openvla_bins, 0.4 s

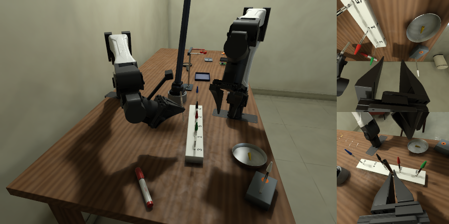R 45 -11 665, 81 34 48, 28 49 -83, 5. L 188 2 624, -22 97 11, 85 25 -46, 45. Camera 483, -1 -86 -52

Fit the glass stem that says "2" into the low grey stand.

128 128 128 128 128 128 0 94 81 138 98 154 167 186
